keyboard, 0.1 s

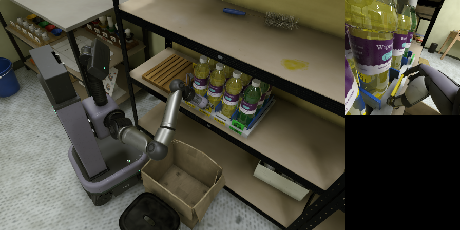R 164 859 855, 37 82 44, 77 -1 -64, 39, tips 13 4 104, 13 74 105, 5 37 54, -8 35 49. Base. Camera 1521, 0 74 67, 100 0 0

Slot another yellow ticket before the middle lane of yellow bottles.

> d1 f3 x15
